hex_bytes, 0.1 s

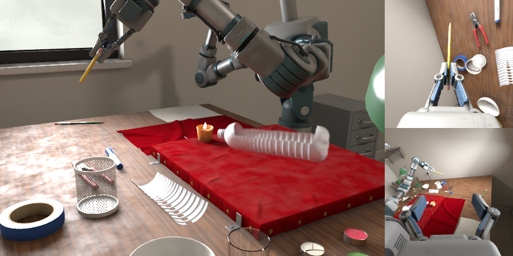R 6 -9 1534, -52 7 -85, -81 27 52, 96. L -191 79 796, -64 77 -5, 77 64 6, 6. Base. Camera 1124, 0 29 96, 100 -1 0

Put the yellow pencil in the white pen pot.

8008008008008008000007937FC8177DA7648A6FFF800800800
